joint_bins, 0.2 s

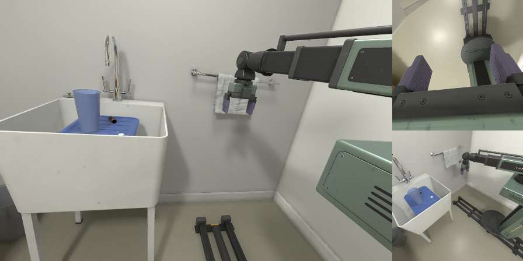R joints -15 88 90 0 -90 15, 609 147 421, 0 0 -100, 0 -100 0, 94. Torso joints 685. Base. Camera -33 469 563, 91 -23 -34, -20 -97 13

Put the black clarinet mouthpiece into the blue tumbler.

128 128 128 128 128 128 255 128 177 127 128
